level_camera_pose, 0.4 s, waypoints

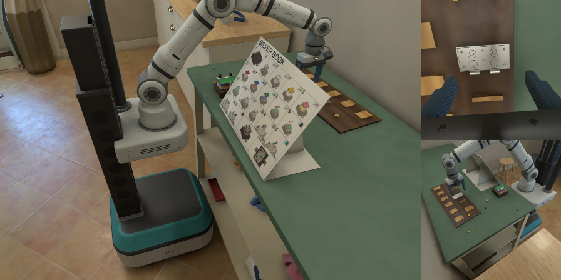R 387 588 1071, 0 100 -1, -91 -1 -41, 89. Base. Camera 1506, 0 64 77, 100 1 0
R597647518500600499409499459089 B500500500

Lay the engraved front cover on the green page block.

R600652516500600499408500461089
